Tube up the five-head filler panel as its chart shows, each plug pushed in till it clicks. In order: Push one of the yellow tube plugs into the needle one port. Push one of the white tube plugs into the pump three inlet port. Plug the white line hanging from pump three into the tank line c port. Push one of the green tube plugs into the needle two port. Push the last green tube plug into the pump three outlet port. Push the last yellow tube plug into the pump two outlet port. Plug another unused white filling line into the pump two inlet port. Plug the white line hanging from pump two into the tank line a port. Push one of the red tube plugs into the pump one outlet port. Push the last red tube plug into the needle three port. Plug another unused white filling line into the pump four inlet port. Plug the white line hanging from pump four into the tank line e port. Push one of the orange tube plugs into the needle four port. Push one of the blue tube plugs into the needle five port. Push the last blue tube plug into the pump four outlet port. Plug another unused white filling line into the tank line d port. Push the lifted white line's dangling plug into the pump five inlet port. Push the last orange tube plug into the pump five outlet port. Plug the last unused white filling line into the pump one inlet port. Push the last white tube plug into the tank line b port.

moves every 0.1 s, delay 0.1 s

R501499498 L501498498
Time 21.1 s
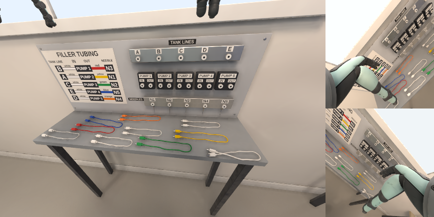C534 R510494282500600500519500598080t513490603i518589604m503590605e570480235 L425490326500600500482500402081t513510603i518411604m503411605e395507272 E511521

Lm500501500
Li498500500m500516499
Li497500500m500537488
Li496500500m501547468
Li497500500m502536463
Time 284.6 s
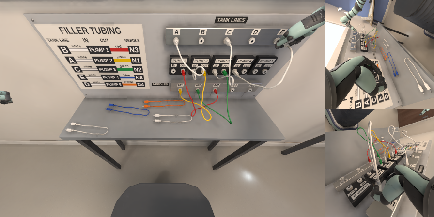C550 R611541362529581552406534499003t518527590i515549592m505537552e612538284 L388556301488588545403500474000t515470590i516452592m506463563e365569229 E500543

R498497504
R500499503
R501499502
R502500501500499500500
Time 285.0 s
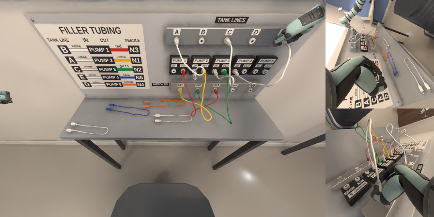C550 R611541364529581552406534499003t518527590i515549592m505537552e610537286 L388556301488588545403500474000t515470590i516452592m506463563e366569228 E500543

R502501500499497500500
R502501501499496500500
R503501501499497500500t499512494i502489493
R503501501499498500500
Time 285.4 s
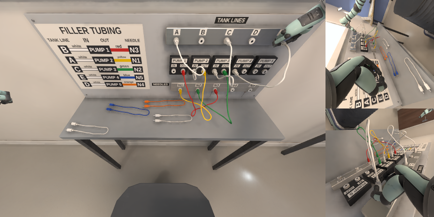C550 R611541365526581552406534494003t518527590i516549592m505537552e608536288 L388556301488588545403500474000t515470590i516452592m506463563e366569229 E500543

R502501502499498500500
hold
R499500501
hold
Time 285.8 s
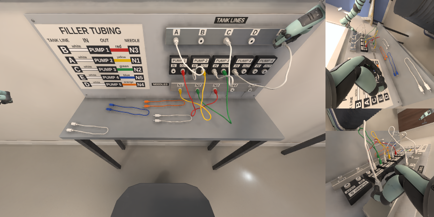C550 R612542365526582552406534492003t517527590i518549592m505537552e607535289 L388556301488588545403500474000t515470590i516452592m506463563e365569229 E500543

hold
hold
hold
R498500503t500517490i500484489
R498500505t500518489i501483488
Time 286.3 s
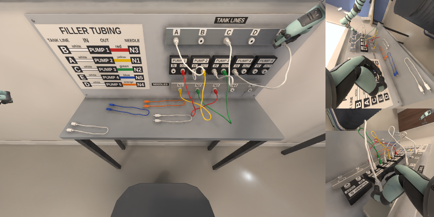C550 R612542366526582552406534492003t517527590i518549592m505537552e606535289 L388556301488588545403500474000t515470590i516452592m506463563e365569229 E500543

R498500505t500520489i501482488
R498500505
R500500506
hold
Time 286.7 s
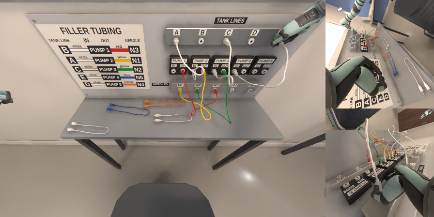C550 R612542368526582552406534492003t518527591i516549592m505537552e605534292 L388556301488588545403500474000t515470590i516452592m506463563e366569230 E500543

R500501506
hold
R499500504
R498499503
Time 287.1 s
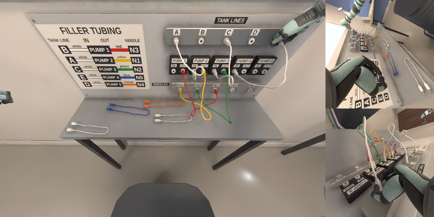C550 R612542368526582551406534492003t518527591i516549592m505537552e604533292 L388556301488588545403500474000t515470590i516452592m506463563e365569229 E500543

R499499503
R499499504
hold
R499500503
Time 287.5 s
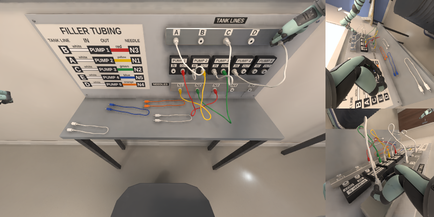C550 R612542369526582552406534492003t518528591i516549592m505537552e603533292 L388556301488588545403500474000t515470590i516452592m506463563e365569230 E500543

hold
hold
R499500500t498517490i503483488
R499500497t497514492i502485491
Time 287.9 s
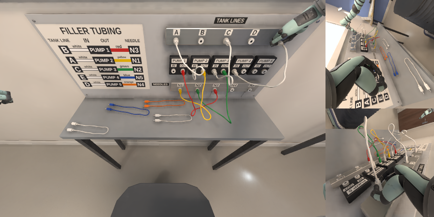C550 R612542368526582552406534492003t518527591i516549592m505537552e604533292 L388556301488588545403500474000t515470590i516452592m506463563e365569230 E500543

R499500496t497512493i502487492
Rt498509496i502491495
R499499498t500504499i500497499
R499499499t501500500i499501500
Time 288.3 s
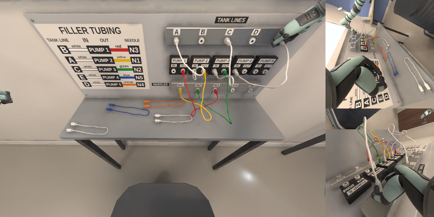C550 R611542367526582551406534492004t517526591i517548592m505537552e605534290 L388556301488588545403500474000t515470590i516452592m506463563e365569228 E500543

Rt501499500i499502500
R500499499t500499500i499503500
Rt500498500i499503500
Rt500495500i499507500m500500502
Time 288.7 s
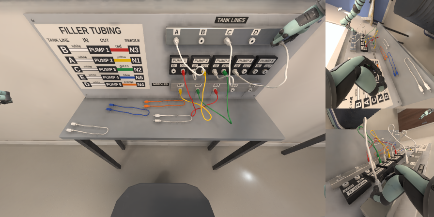C550 R611542367526582551406534492007t517525591i516551592m505537552e605534290 L388556301488588545403500474000t515470590i516452592m506463563e365569228 E500543

Rt498494500m500499505
Rt497497499m500500506
R500498497t497501500i499501500m500500505
R499493490m500500505
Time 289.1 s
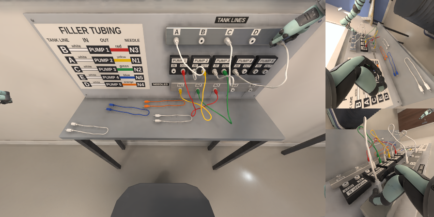C550 R611542367526582551406534492014t515520591i515557592m505537558e605534290 L388556301488588545403500474000t515470590i516452592m506463563e366569228 E500543

R497486480t500503500i500497500m500500504
R495481467500501501500t500505500i500494500
R496481457500502503500i501494500
R502488448499505506500i501494500
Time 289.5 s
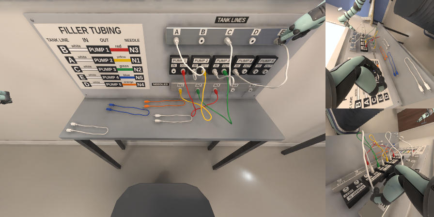C550 R610535354526582552406533494007t515525591i515552592m505537562e615535280 L388556300488588545403500474000t515470590i516452592m506463563e366569228 E500543

R508496443499507509500t500502500
R513504443499508511500t500502500
R514509446498509512500t500503499
R508510459498508509500e515485438
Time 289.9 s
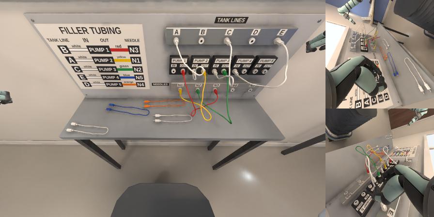C550 R614537331521585548402520507003t515527591i515548592m505537562e630536253 L388556301488588545403500474000t515470590i516452592m506463563e365569229 E500543

R501509474499505506500t500500499i500499499e506485456
R496509482499503505500t500502499i500496498m500500499e504502475
R495510483499503504500t500499500i500500499m500499500
R498510482500503504500t500502499i500498499
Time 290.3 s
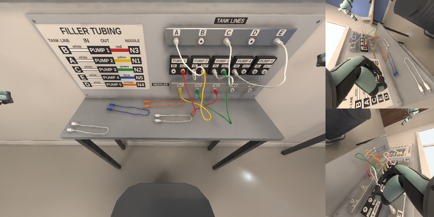C550 R613541322518587546402513513000t515529590i516546591m506537562e633538241 L388556301488588545403500474000t515470590i516452592m506463563e366569229 E500543

R498513477500504505500t500502501i500502501m500500501
R494522467500506507500t500502501
R491527461500507508500
R490526464500506506500
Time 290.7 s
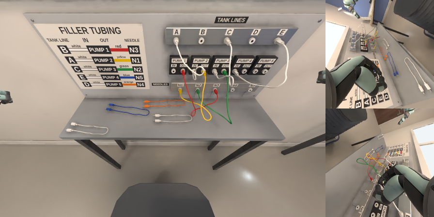C550 R611551309513588546403503522000t515531591i516548592m506537563e634559233 L388556301488588545403500474000t515470590i516452592m506463563e365569229 E500543

R491519475500503504500
R495510488499501502500
hold
hold
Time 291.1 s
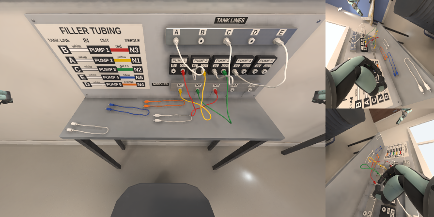C550 R609556302512588546403500525000t515531591i516548592m506537563e634567228 L388556301488588545403500474000t515470590i516452592m506463563e365569229 E500543

hold
B500498500
B498491500
B496479500
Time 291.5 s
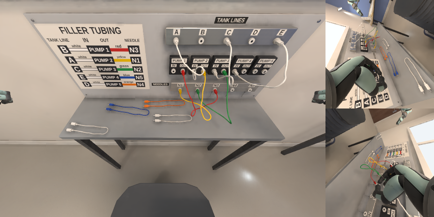C550 R609556302512588545403500525000t515531591i516548592m506537563e635566228 L389557301488589545403500474000t515470590i516452592m506463563e367569229 E500543

B494466500
B492455500
B491447500
B490441500
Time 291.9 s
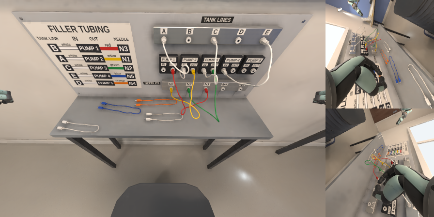C550 R610556302512588546403500525000t515531591i516548592m506537563e634567228 L389556301488588545403500474000t515470590i516452592m506463563e366568229 E500543

B489439500
B489440500
B489442500
B491449500
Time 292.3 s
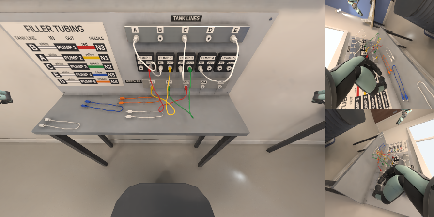C550 R608556302512588545403500525000t515531591i516548592m506537563e633566228 L388556301488588545403500474000t515470590i516452592m506463563e365569229 E500543

B493457500
B494468500
B496480500
hold
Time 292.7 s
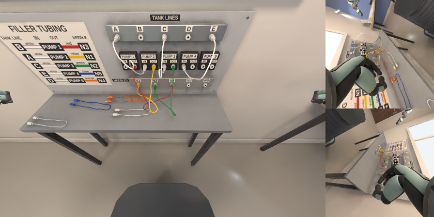C550 R608557303511588546403499525000t515531591i516548592m506537563e632566229 L387556301487588545403499474000t515470590i516452592m506463563e363569229 E500543

hold
hold
hold
hold
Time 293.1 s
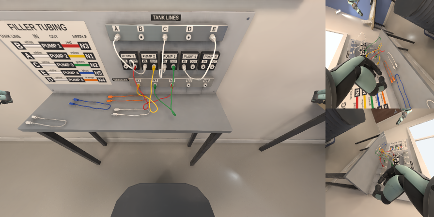C550 R609556302512588545403500525000t515531591i516548592m506537563e635567228 L389557301488589545403500474000t515470590i516452592m506463563e366569229 E500543

hold
hold
hold
hold
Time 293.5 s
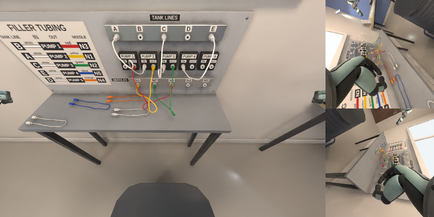C550 R609556303512588546403500525000t515531591i516548592m506537563e634567229 L388556301488588545403500474000t515470590i516452592m506463563e365569229 E500543

hold
L506509511501495500500
L512520524501490500500
L516528533502483500500
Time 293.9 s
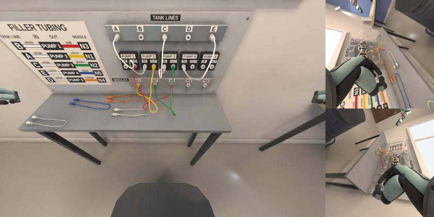C550 R609556303512588546403500525000t515531591i516548592m506537563e634567229 L391561306484588544406500467000t515470590i516452592m506463563e366572232 E500543

L518533538504478499500e512531520
L519534539505475499500e514530522
L519532538505473500500e514524523
L518530536505472501500e514520525
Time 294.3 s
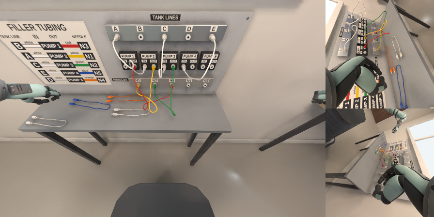C550 R609556302512588545403500525000t515531591i516548592m506537563e634566228 L398576323469587539424502435000t515470590i516452592m506463563e371583241 E500543

L518530535505472501500e516519528
L518529535505472501500e520519532
L517529536505472502500e526521537
L517530537505473503500e534523539
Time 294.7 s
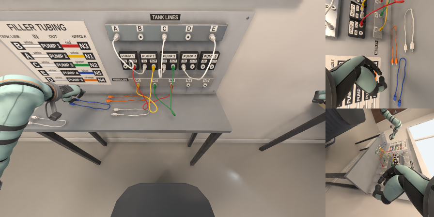C550 R609556302512588546403500525000t515531591i516548592m506537563e634566228 L404590339453584527458505410000t515470590i516452592m506463563e380591255 E500543

L517531538504473503500
L517532540504473503500
L516534542504475503500
L511535539503481503500
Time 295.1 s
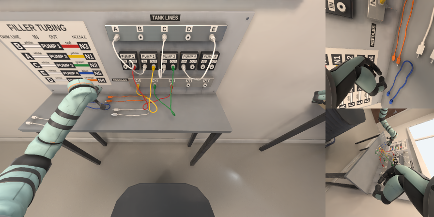C550 R609556302512588545403500525000t515531591i516548592m506537563e634567228 L411605357442581509496508400000t515470590i516452592m506463563e398599272 E500543

L506535532502487502500t500502500i499497500
L502529524502493501500t500508501i499492499
L499522517
L499514510
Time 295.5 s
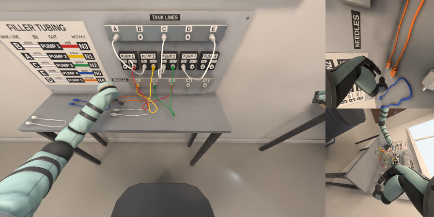C550 R609556302512588546403500525000t515531591i516548592m506537563e633567228 L412618368440580503509510401008t515475591i515446591m506463563e407599279 E500543

L499507504t500503499
hold
hold
hold
hold
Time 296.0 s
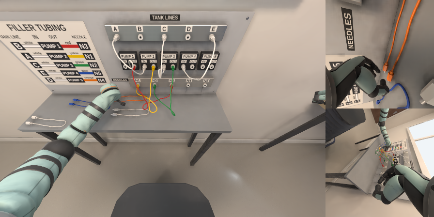C550 R609556302512588546403500525000t515531591i516548592m506537563e633567228 L413620370440580503508510401012t515478590i515444591m506463563e407598280 E500543

hold
L499499500
hold
L499499499
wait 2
L498506499
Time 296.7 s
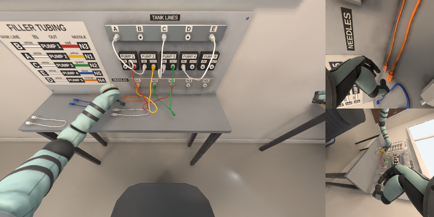C550 R609556302512588546403500525000t515531591i516548592m506537563e634567228 L412620370440580503508510401012t515478590i515444591m506463563e407598280 E500543

L498513500500501499500
L499514500
L499512499
L499509499e498499500
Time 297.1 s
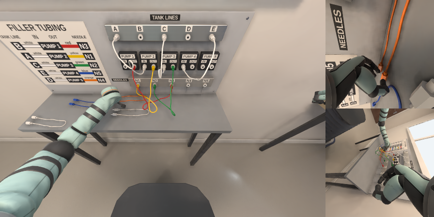C550 R609556302512588546403500525000t515531591i516548592m506537563e634567228 L412627370441580504508510401012t515478590i515444591m506463563e407599279 E500543

L499505499
hold
L499501499
Lt500498501i500502501
Lt501496501i500504501
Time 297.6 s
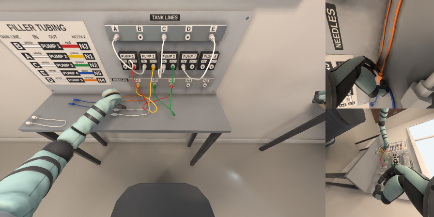C550 R609556302512588546403500525000t515531591i516548592m506537563e633567228 L412628370441580504508510401012t514478590i515444591m506463563e406599279 E500543

Li500505500
Lt501496500i500505500
Lt501496500i501505500
Li500505500
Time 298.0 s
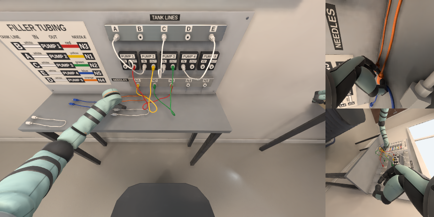C550 R608556302512588546403500525000t515531591i516548592m506537563e633567228 L412628370441580504508510401007t513476591i515449592m506463563e406599279 E500543

Lt501499499i500503499m500500499
Lt502493496i502508495m500500497
Lt503488494i503512493
Lt503486493i503513492m500500497
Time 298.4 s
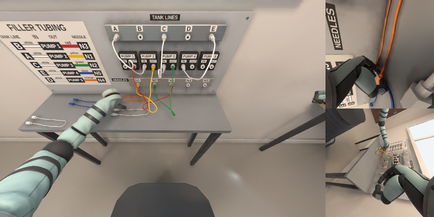C550 R608556302512588546403500525000t515531591i516548592m506537563e633567228 L412628370441580504508510401004t513474590i518451591m506463561e406599279 E500543

Lt503487494m500500497
Lt503488495i498511494
Lt503492497i501509495m500500497
Lt503493498i502508496
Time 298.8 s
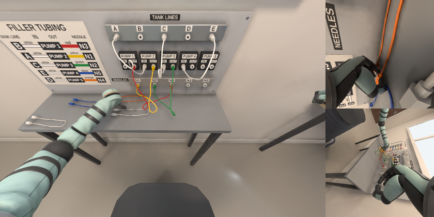C550 R609556302512588546403500525000t515531591i516548592m506537563e633567228 L412628370441580504508510401003t513473589i515451592m506463557e406599279 E500543

Lt503491497i502510495m500500497
Lt503490497i502511494
L498498499t503488495i502513492m500500498
L495490499t503487495i501514492m500499498
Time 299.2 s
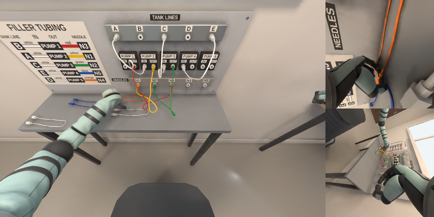C550 R609556302512588546403500525000t515531591i516548592m506537563e633567228 L412628370441580504508510401002t513472589i519452592m506463554e406599279 E500543

L490479499
L484466498t503491497i501510494
L479457497t502495498i501507496m500500499
L475452496t502494498i501508496
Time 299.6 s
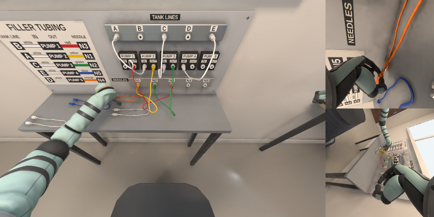C550 R609556302512588546403500525000t515531591i516548592m506537563e634566228 L406615369441581504507510401004t513473590i516451593m506462553e402595279 E500543

L473451495t502492497i501509495e483481502
L472450494t503490496i502510494
L473449494t502492497i502509495
L477448495t502491496i501510494
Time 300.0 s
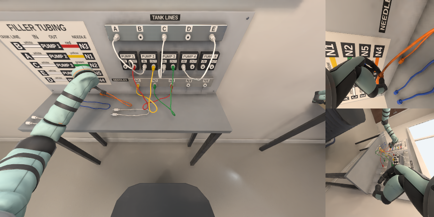C550 R609556302512588546403500525000t515531591i516548592m506537563e634567228 L394593367441581504507510401003t513473590i517452593m506462552e395587280 E500543

L482446495500500500500t502490496i500512493
L487445496500501500500t502488495i502513492
L491444497500503500500t502489496i502511493e497472513
L495443497499508501500t503488495i500512492
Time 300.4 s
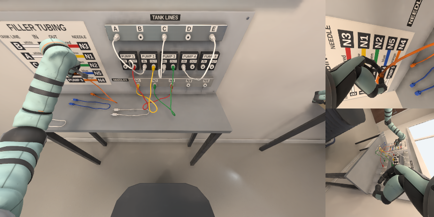C550 R609556302512588546403500525000t515531591i516548592m506537563e634566228 L388570366441581506505510401003t512473590i518452593m506462552e393577284 E500543

L498443497499514502500t503492497i499509495
L500442498499518503500t504491497i500510494
L503443498499520503500t504490496i502511493
L505444496499522503500t503488495i502512492
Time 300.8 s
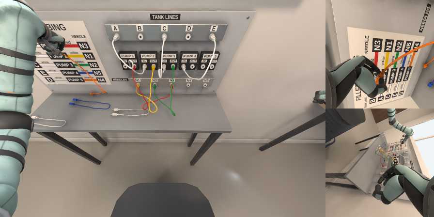C550 R609556302512588546403500525000t515531591i516548592m506537563e634566228 L389545366441579519479508403003t513473590i517452593m506462552e392563288 E500543

L507444492500523503500t503487494i502513491
L512447485500525503500
L516451478500526503500
L521458470501526503500
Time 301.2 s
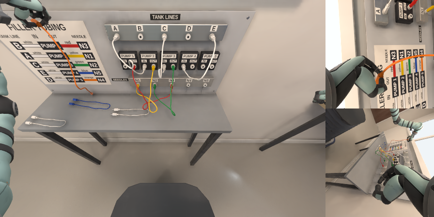C550 R609556302512588546403500525000t515531591i516548592m506537563e634566228 L394522361448576540444505417003t513473590i515452593m506462552e391549289 E500543

L525466463501526503500
L527476459501525503500
L529484456500524503500
L530491454500523502500e486495485
